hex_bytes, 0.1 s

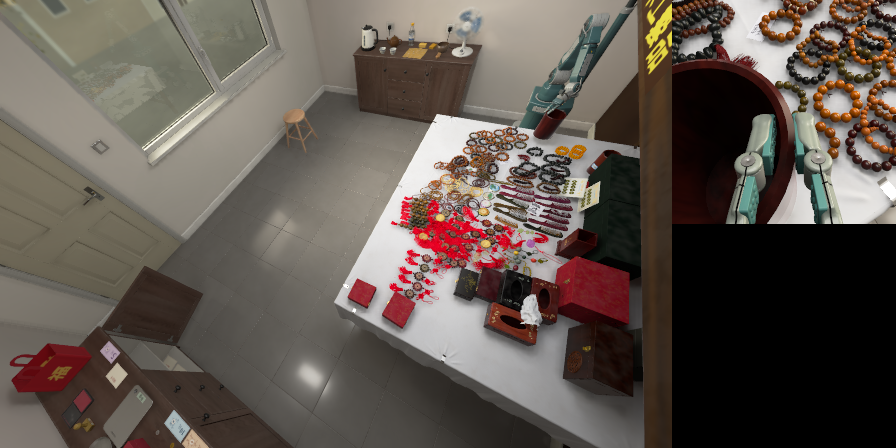R 1299 1239 1587, -76 46 -46, -53 -1 85, 10. Base. Camera 2230, -14 83 54, 99 16 0

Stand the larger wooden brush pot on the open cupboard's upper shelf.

8568027D6800800800FB5800800800
